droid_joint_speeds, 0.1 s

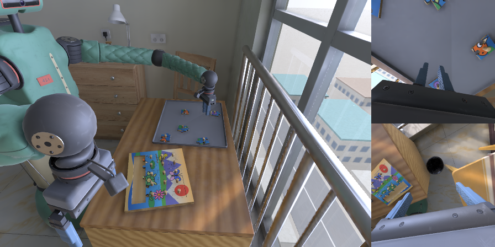R joints 107 63 -95 80 -84 101 -162, 828 -595 325, 0 0 -100, 0 -100 0, 110. L joints 76 41 -77 83 -101 93 81, 904 272 68, -1 0 -100, -65 76 0, 25. Torso joints 560. Base. Camera 1053 -779 702, -21 80 -56, 96 26 2

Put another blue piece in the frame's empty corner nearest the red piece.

[0.00, 0.00, 0.00, 0.00, 0.00, 0.00, 0.00, 0.00, 0.06, 0.08, -0.10, -0.39, 0.06, -0.15, -0.56, 0.76, 0.001, 0.000, 0.000, 0.00]
